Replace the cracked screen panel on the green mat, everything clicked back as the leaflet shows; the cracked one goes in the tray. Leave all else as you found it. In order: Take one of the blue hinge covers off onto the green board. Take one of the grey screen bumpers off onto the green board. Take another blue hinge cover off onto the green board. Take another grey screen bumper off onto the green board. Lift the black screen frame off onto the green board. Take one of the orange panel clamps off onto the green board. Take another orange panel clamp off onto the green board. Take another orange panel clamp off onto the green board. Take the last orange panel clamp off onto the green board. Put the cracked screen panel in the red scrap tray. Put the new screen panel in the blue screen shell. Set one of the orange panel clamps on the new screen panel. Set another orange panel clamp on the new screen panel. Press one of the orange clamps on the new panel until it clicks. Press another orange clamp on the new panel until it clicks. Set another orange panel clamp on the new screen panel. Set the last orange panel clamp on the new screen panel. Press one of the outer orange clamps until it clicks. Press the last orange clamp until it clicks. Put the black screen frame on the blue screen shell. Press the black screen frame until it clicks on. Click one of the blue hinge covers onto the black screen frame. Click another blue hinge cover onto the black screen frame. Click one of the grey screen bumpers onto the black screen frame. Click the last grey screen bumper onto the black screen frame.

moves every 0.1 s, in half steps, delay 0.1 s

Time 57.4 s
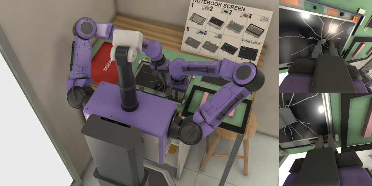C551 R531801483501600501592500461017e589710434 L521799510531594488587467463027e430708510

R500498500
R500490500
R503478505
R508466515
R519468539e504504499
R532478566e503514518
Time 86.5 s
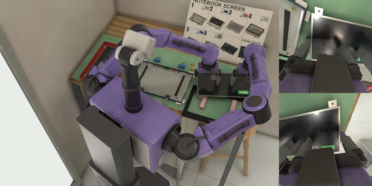C551 R612795495495600500600505493094e596732415 L569796498505600501600495493094e490708493

R432498444501458504500 L451496380499460498500e469458465
R435498447500462506500 L458496391499462496500e473466473
R439500452500466506500 L465496403499466496500e477474478
R447504461498472506500 L472500420499472496500e484484483
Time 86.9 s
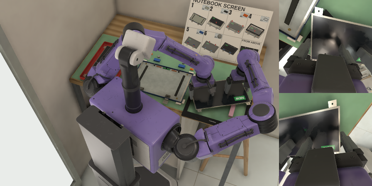C551 R603795486495600499599505515094e599731404 L560796480505600502599495515094e485701487

R455508469499476504500 L480506435499476498500e493490483
R467516479499482504500 L490512457499482498500e499498489
R476518489499488504500 L497516476e505502497
R483516495 L503514490499494496500
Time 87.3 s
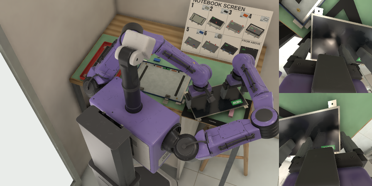C551 R598796481495600498596505527094e600731399 L556797469505600502596495527094e483699484

hold
hold
L506498502
hold
hold
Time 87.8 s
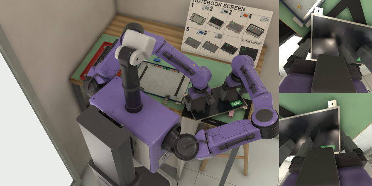C551 R597798481495600498596506529094e601732399 L556798468505600502596495529094e484699484

R492500500 L506498502
R494500500 L504498501
R498500501 L500498500
R502498501 L496496501
R504488495501506504500 L494488506501506498500
R504476487499516502500 L493478515501516498500
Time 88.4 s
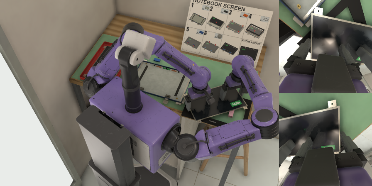C551 R597798481494600498596507529094e601732399 L556798468506600502595494529094e483699484

R504468472499528502500 L496470526501528498500
R503468463499538502500 L499470537501538498500
R499476454499546502500 L503478545500546500500
R496484453499550502500 L506486548500550500500e490520562
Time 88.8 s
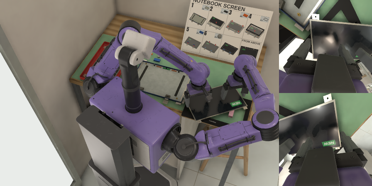C551 R598794478493600498598508517094e600730395 L555794472507600501598493517094e480698488

R492492451499550502500 L513492548500550500500e496526561
R489496455499550504500 L515496546500550500500
R484498455499550504500 L518498543500550500500
R482498457499550504500e497504447 L523500542500550500500
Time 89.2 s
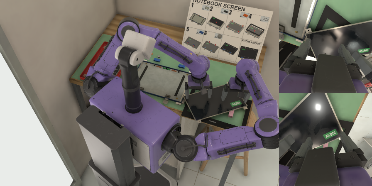C551 R597792470492600501599509490094e600729386 L557793479507600499599493490094e479701497

R477500458499550502500 L526500539500550500500
R475500459499550502500 L528500538500550500500
R469500463501550502500 L532500533501550498500
R467498465501550502500 L533500529501550498500
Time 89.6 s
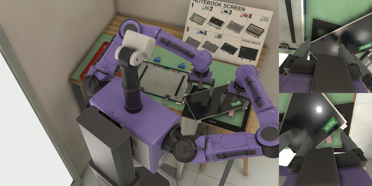C551 R594792463491600503592510463094e600729378 L560792486507600497593493463094e480706504

R464498468501550502500 L536500526501548498500e521544527
R463500470499548502500 L539500524500548500500e527546523
R460500475499548502500e495504469 L542500521498550499500
R458500479499548502500 L543500517498550499500
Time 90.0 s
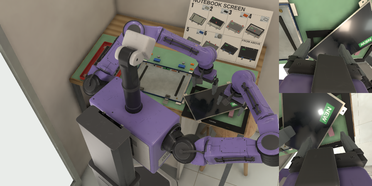C551 R589792458491599507579511439094e598729371 L566792490506600495579492439094e484713508

R455500482501550502500 L543500511498550499500
R454500486501550502500 L542500507501550498500
R453500490501550502500 L543500503501550498500
R454500494502550501500 L544500501501550498500
